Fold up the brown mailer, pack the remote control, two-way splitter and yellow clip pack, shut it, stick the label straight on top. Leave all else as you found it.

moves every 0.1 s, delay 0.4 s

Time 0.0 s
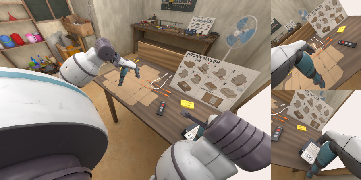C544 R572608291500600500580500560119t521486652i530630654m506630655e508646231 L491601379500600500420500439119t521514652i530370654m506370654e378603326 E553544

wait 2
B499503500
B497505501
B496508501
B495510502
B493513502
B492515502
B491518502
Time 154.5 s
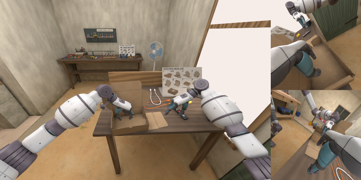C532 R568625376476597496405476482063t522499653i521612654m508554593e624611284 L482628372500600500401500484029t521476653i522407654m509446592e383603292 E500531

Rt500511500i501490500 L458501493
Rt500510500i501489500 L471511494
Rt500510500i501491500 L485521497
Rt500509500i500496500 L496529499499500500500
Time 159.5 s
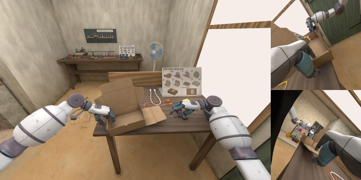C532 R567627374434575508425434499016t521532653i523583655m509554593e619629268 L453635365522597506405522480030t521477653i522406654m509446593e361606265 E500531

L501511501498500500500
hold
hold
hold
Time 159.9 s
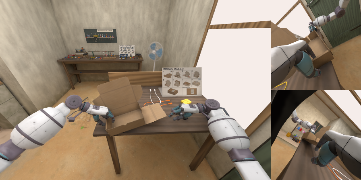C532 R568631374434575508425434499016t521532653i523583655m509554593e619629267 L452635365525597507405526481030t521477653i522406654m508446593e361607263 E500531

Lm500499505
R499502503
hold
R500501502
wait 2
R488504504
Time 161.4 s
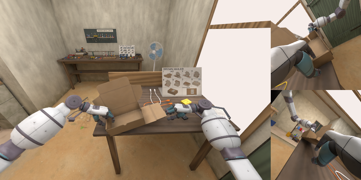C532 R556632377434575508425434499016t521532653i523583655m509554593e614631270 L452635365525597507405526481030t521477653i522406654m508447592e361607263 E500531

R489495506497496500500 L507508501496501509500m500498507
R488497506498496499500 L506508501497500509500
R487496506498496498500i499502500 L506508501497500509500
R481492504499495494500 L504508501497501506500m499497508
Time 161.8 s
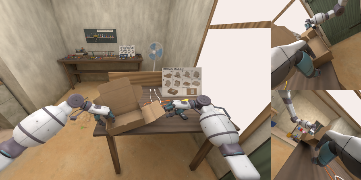C532 R554626378435576504424435499016t521532653i523582655m509554593e613628275 L453635365516599505403516480030t521477653i522406654m509447591e362605268 E500531

R474488503500495491500 L503509501498501504500
R471484502500495490500i499502501 L501509500498500503500m499497508
R471485501500495490500 L501509500498500503500
R473490502501496490500
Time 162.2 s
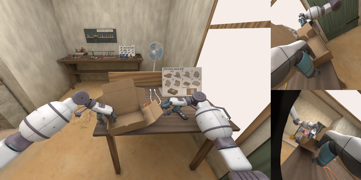C532 R548624379436577497423436496016t521532653i523583654m509554593e610625281 L454635365504600502402504479030t521477653i522406654m509447591e364603273 E500531

R475495502501496490500e496488515
R476497501501496491500
R477497501502497491500
R476497501502497491500
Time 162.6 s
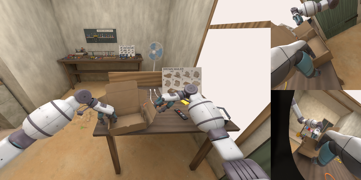C532 R536617379451587493414450488016t521532653i523584655m509554593e607620290 L455635365500600501402501480030t521477653i522406654m508446592e365602274 E500531

R476498501501497491500
R479503500501498491500
R482508499502500491500 Lm500499506
R483511498502500491500
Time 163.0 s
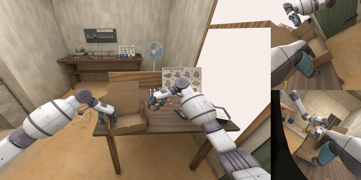C532 R527616379462592493409462483016t521532653i523584655m509554593e604615296 L455634365500600501402500480030t521477653i522406654m508446593e365602274 E500531

R484511498502500492500i499501500
R489510499502500492500 Lm500500505
R495510500501500492500i499503500
R498509501501500492500
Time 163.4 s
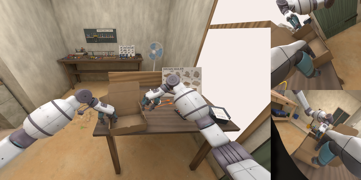C532 R519618379475597495405475480015t521532653i523582655m509554593e600613300 L455634365500600502402500480031t521477653i522406654m508445593e365602275 E500531

R498511501501500492500 Lm500501504
R497514500501500494500
R496516500501500496500
R497517501501500497500i500499500 Lm499501504
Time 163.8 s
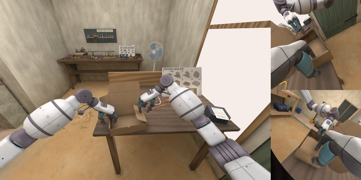C532 R516621378487599497403487480016t521532653i523584655m509554593e599611301 L455634366500600501402500480031t521477653i522406654m509445594e365602275 E500531

R498516501501500497500i500499500
R498515501500500496500
R499514501500500496500
R500510501i500499500 Lm500501503
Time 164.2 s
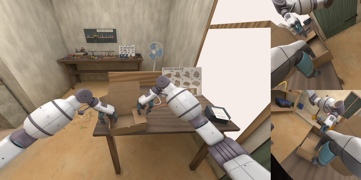C532 R515626378495600499402495480016t521532653i523584655m509554593e598612301 L455634365500600501402500480030t521477653i522406654m509446593e365602275 E500531

hold
R501504501500500499500
hold
R501504501i500498500 Lm500501503
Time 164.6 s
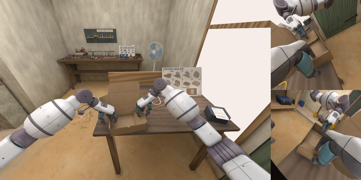C532 R514630378499600500402499480016t521532653i523584655m509554593e598612301 L455634366500600501402500480030t521477653i522406654m508446593e365602275 E500531

R501505501
R502509502
R502514502
R502517502 Lm500501502
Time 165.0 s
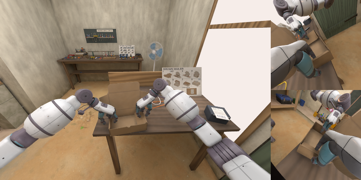C532 R514630378500600500402500480016t521532653i523584655m509554593e598612301 L455634366500600501402500480030t521477653i522406654m508446593e365602275 E500531

R501516503i500498500
R501511503
hold
Ri500498500
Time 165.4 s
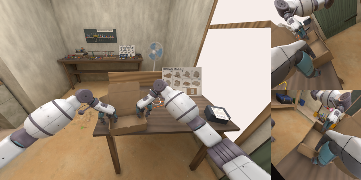C532 R514633378500600500402500479016t521532653i523584655m509554593e598613300 L455634366500600501402500480030t521477653i522406654m508446593e365602275 E500531

Rm500500503
Rt500502500 Lm501500503
R503505503t500505500i500499500m500500502
R504503503t500505500
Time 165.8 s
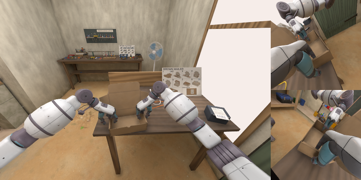C532 R514635378500600501402500479016t521533653i523584655m509554591e598614300 L455634366500600501402500480030t521477653i522406654m509446592e365602275 E500531

R505501503t500505500
R505499503t500505500
R505498503t500504500 Lm499500503
R504497503t500504500
R503498503499500502500t500504500
R503499502499500504500t500504500
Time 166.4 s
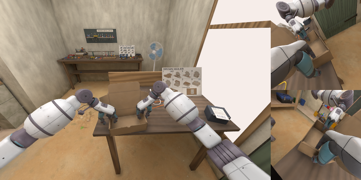C532 R515635378500600500402500479012t521538653i522586656m509554592e598613300 L455634365500600501402500480030t521477653i522406654m509446592e365602275 E500531

R504501502499500505500t500504500
R504501502499500505500t500504500
R503501502499501505500t500504500
R503500502499501505500t500504500 Lm500500504
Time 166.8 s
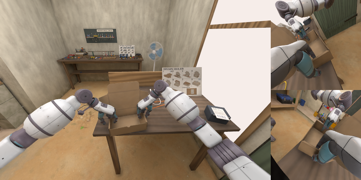C532 R516633378498600499402498479007t521543653i522587656m509554593e598613300 L455635365500600501402500480030t521477653i522406654m509446592e365602275 E500531

R504501502499500504500t500504500
R503501502499500504500t501507497i502486497m500500499 Lm499500505
R503500502498500505500t502515494i504476494m500500496
R503500502498500505500t502522490i505469491
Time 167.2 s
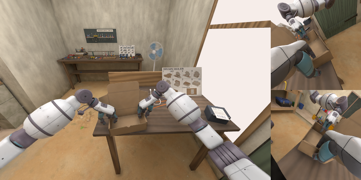C532 R516633378491600498403491480002t522548653i522588656m509554593e599615298 L455635365500600501402500480030t521477653i522406654m509446592e365602274 E500531

R503501502499500505500m500500496
R504501502499500505500m500500496 Lm500499505
R504500502499500505500t502521491m500500496
R504500502499500505500t502520491m500500496
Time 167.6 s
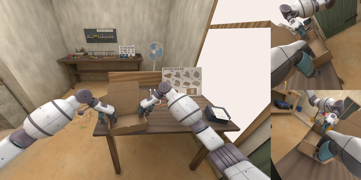C532 R517633378485599496403484480000t522551652i523585655m509554590e599616297 L455635365500600501402500480030t521477653i522406654m508447592e365602274 E500531

R504500502499500505500m500500496 Lm500499506
R504500502499500505500
R504500502499500505500t502519492m500500496
R504500502499500505500 Lm500499506
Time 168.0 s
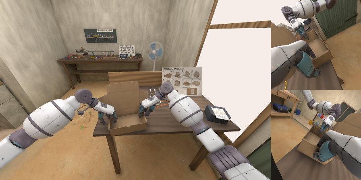C532 R517633379477597495405476480000t522553652i523585656m509555585e599618296 L455635365500600501402500480030t521477653i522406654m508447592e365602274 E500531

R504500502499500505500
R504500502499501505500i505470490m500501499 Lm500498506
R504500502498501505500
R505499502498500505500 Lm500498506
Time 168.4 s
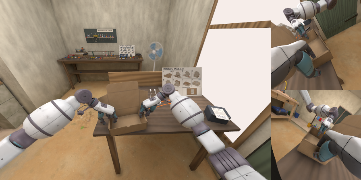C532 R517633379471595494407470480000t522553651i523586656m509555580e599620295 L455634365500600502402501480030t521477653i522406654m508447592e365602274 E500531

R505499502499500506500
R504499502499500505500t502517493
R504499502499500504500
R503499502500500502500
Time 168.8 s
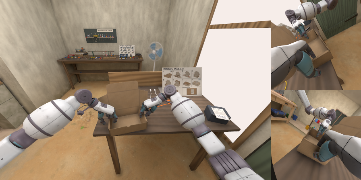C532 R518633379465593492409464481000t522554651i523586656m509555579e598621294 L455634365500600502402501480030t521477653i522406654m509446592e365602274 E500531

R502500502500500500500
R502499501500500498500
R501499501501500497500
R501499501501499496500
